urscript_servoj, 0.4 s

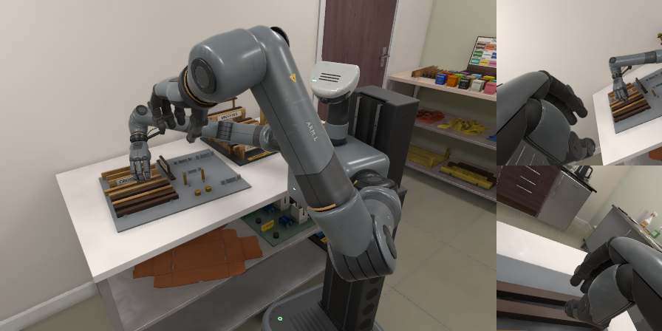R joints 35 73 -8 68 120 -98 -66, 548 -450 111, 2 26 -97, 30 92 25, 19, tips 17 29 124, 25 64 125, 6 65 124, -14 65 121. L joints 90 61 -17 82 120 -92 -7, 507 126 508, 5 -39 -92, -28 88 -39, 29, tips 17 -24 123, 26 -70 125, 6 -70 124, -15 -70 121. Torso joints 508. Base. Camera 626 678 728, -35 -80 -48, -91 42 -3
servoj([0.6193, 1.2727, -0.1334, 1.1923, 2.1004, -1.7051, -1.1593]) # right
rq_move(205) # right
set_thumb([0.017, 0.029, 0.124]) # right
set_index([0.025, 0.064, 0.125]) # right
set_middle([0.006, 0.065, 0.124]) # right
set_ring([-0.014, 0.065, 0.121]) # right
servoj([1.5745, 1.0602, -0.3029, 1.4372, 2.0995, -1.6095, -0.1166]) # left
rq_move(177) # left
set_thumb([0.017, -0.024, 0.123]) # left
set_index([0.026, -0.070, 0.125]) # left
set_middle([0.006, -0.070, 0.124]) # left
set_ring([-0.015, -0.070, 0.121]) # left
set_torso([0.508])
set_base([0.000, 0.000, 0.0000])

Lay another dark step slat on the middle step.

servoj([0.9681, 0.9858, -0.3253, 0.7905, 1.9073, -1.9804, -1.5141]) # right
set_middle([0.006, 0.064, 0.124]) # right
servoj([1.5757, 1.0604, -0.3025, 1.4419, 2.1004, -1.6081, -0.1118]) # left
rq_move(178) # left
set_index([0.025, -0.069, 0.125]) # left
set_ring([-0.014, -0.071, 0.121]) # left
set_base([0.000, 0.000, 0.0019])
